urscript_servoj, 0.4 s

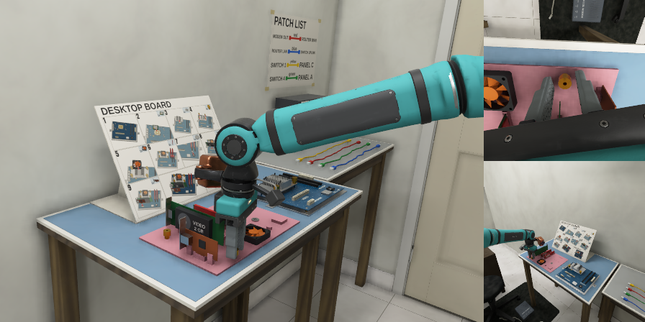R joints -19 15 95 0 69 5, 750 239 827, 0 0 -100, -25 97 0, 30. Base. Camera 332 849 1225, 54 -79 -28, -82 -57 6
servoj([-0.3345, 0.2607, 1.6658, -0.0012, 1.2126, 0.0841])
rq_move(185)
set_base([0.000, 0.000, 0.0000])

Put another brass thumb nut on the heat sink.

rq_move(255)
set_base([0.000, 0.000, -0.0002])
